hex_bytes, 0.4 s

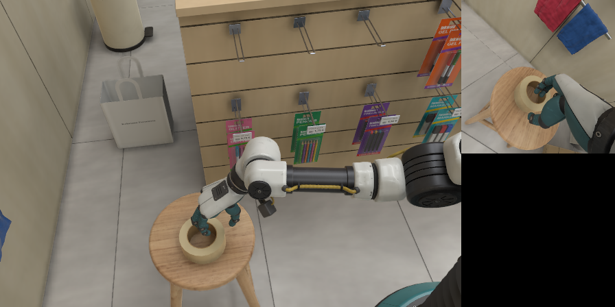R -68 845 477, -1 100 0, -97 0 -25, 46, tips 15 17 124, 24 77 125, 6 78 125, -10 40 66, -22 39 59. Camera 1324, -4 77 63, 100 5 0

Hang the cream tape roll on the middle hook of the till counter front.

80480384D8008008007F18017C67FC8008287FD8008257FC80080080080B7FD80F
